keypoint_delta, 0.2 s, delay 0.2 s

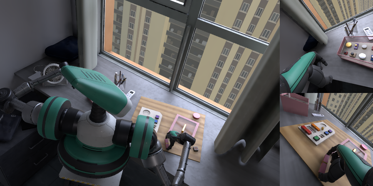R 329 1216 895, -25 97 -2, -6 1 100, 44, tips 15 7 124, 14 88 125, 6 44 69, -10 41 62, -21 39 56. L -285 1016 1146, 1 100 0, -1 0 -100, 23, tips 15 -21 124, 15 -73 126, 7 -44 74, -10 -40 66, -22 -39 60. Base. Camera 2046, 8 67 74, 99 -13 0

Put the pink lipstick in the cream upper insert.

R500495500499501515501500486t501509500i500493500m500500495r500501497l500501497 L500500500500500496500500505t500500500i500500500m500500500r500500499l501500500 B500500500
